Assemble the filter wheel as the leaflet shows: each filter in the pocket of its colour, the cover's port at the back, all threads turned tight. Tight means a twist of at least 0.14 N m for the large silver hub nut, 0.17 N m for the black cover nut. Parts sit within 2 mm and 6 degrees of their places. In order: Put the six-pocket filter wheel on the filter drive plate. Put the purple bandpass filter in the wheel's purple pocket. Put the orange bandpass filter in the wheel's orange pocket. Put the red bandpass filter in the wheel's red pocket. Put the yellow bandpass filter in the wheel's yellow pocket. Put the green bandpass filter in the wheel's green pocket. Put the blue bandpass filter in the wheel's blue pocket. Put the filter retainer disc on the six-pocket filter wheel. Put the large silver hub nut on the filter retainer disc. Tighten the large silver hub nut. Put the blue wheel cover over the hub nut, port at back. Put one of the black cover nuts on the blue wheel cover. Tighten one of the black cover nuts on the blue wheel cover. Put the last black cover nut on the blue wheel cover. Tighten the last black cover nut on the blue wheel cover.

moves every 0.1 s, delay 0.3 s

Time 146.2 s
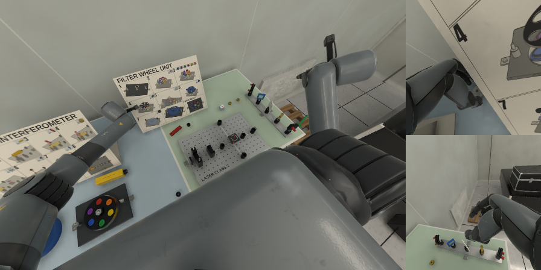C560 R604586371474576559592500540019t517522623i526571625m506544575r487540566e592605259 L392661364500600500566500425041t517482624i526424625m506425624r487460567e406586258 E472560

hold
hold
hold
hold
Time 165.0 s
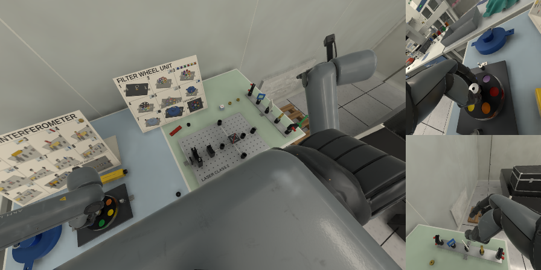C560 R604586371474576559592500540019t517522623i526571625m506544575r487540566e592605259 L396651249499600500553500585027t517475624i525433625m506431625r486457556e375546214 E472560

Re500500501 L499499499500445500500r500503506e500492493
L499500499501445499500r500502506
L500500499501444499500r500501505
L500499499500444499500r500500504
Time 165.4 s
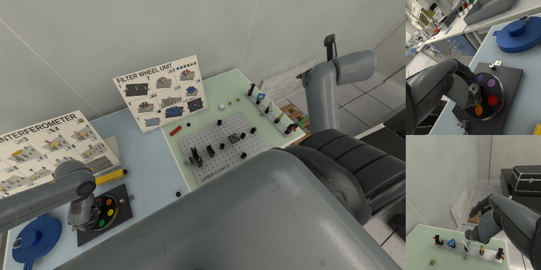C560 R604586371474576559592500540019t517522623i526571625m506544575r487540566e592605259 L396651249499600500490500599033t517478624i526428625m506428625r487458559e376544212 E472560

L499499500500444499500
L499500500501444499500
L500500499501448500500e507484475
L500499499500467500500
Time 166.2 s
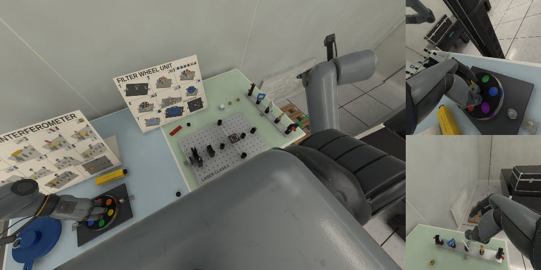C560 R604586371474576559592500540019t517522623i526571625m506544575r487540566e592605260 L396651249500600499400500503033t517478624i526428625m506428625r487460566e378536197 E472560

hold
L500500500501501500500t499495500i500505500m500505500
L500500500501503500500
L500500500500503500500i500505500m500505500
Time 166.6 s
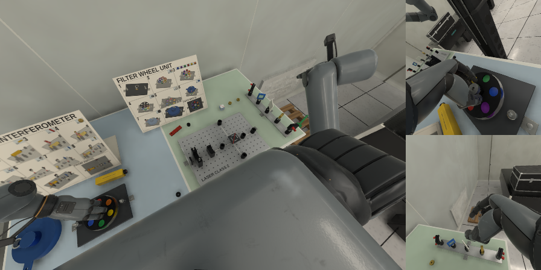C560 R604586371474576559592500540019t517522623i526571625m506544575r487540566e593605260 L396651248500600499400500503033t517478624i526428625m506428625r487460566e379536197 E472560

L500500500500503500500i500502500m500501500
L500500500500504500500t501491498i500504499m500504498r500500499
L500500500500504500500t502482495i499508498m500509497r500500497
L500500500500503500500t502476492i499511496m500511495
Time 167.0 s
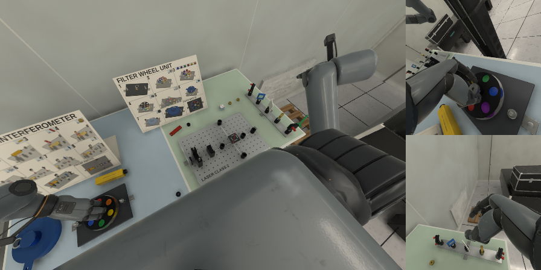C560 R604586371474576559592500540019t517522623i526571625m506544575r487540566e592605260 L396651248500600500400500506025t517474624i525433625m506433625r487460566e378536197 E472560

L501500500500507500500t502479493i499510497r500500497
L501500500500524500500i499510497m500511496r500500497
L501499501499541500500i499509498
L501499501499550501500t501481494m500510497r500500497
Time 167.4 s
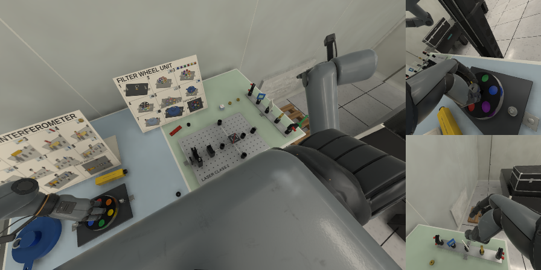C560 R604586371474576559592500540019t517522623i526571625m506544575r487540566e593605260 L396651248500600500401500512020t517471623i525435624m506434624r487460564e378537198 E472560

L501500501500552501500t501482495i499508498r500500497e496510525
L501500500500552500500t501484495i499507498m500509497
L501500500499552501500t500485496i500506498m500508497r500499498
L501500500499552501500t500487497i500505499m500507498
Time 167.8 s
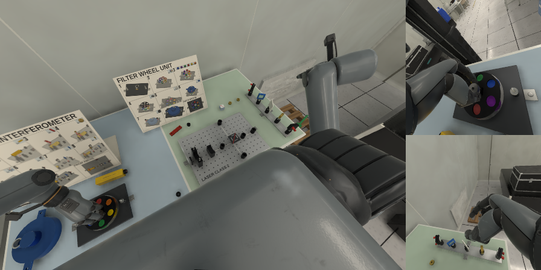C560 R604586371474577559592500540019t517522623i526571625m506544575r487540566e593604259 L396651248500600500426500567020t517472623i525436624m506435624r487460560e376541207 E472560

L501500500500551501500t500488497m500506498r500499499e499505511
L501500500500552501500t500488497i500504499r500499499
L502500500499548501500t500489497m500505498r500499499
L502500499499530500500t500490498i500503499r500499499
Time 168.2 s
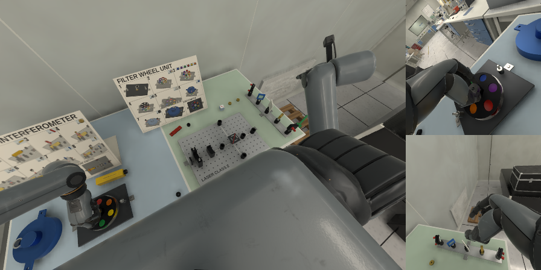C560 R604587371474577559592500540019t517522623i526571625m506544575r487540566e592605259 L395652249500600500485500599021t517472623i525436624m506435624r487459558e375545212 E472560

L501500499500511500500t500491498r500499499
Lt500490498i500504499
hold
hold
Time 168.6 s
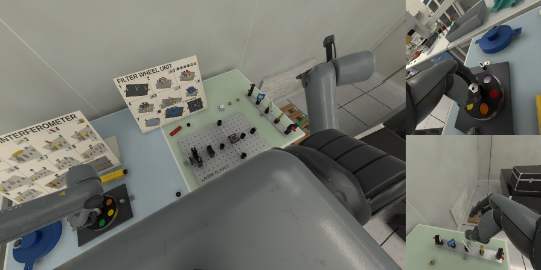C560 R604586371474576559592500540019t517522623i526571625m506544575r487540566e592605259 L396652249500600500549500587021t517472623i525435624m506434625r487458557e376546214 E472560

hold
L501500499500501500500t500495499i500502499m500503499
L501500499500503500500t500500499i500501500m500501500
Lt500501500i500499500m500499500
Lt500501500i500498500m500498500
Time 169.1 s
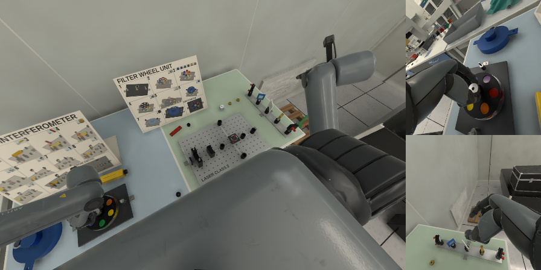C560 R604587371474576559592500540019t517522623i526571625m506544575r487540566e592605259 L396652249500600500549500587021t517472624i525435624m506434625r486457556e376546214 E472560

L500500499500499500500t499502500i500497500m500497500
L500500499500494500500t499502500i500497500m500497500
L499500500500475500500t499504500i500496500m500496500r500501504
L499500500500455500500t499504500r500501505
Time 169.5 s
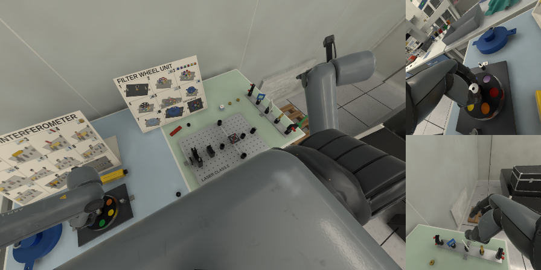C560 R604587371474576559592500540019t517522623i526571625m506544575r487540566e592605259 L396652249500600500551500586025t518475624i525433624m506433625r486457556e375546214 E472560

Re501500500 L499500500500446499500t500503500i500497500r500500506e500493497
L499499500501445499500t500501500m500499500r500501506
L500499501501444500500t500499500r500501505
L500499499500444499500r500502504
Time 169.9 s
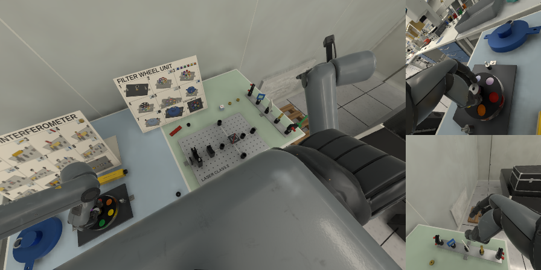C560 R604587371474576559592500540019t517522623i526571625m506544575r487540566e592605259 L396652248500600500507500600033t517479624i526429624m506429625r487458560e375545213 E472560

L500499499501445499500r500501502
L500500500501445499500
L500500500500444499500e506484475
L499499500500448499500
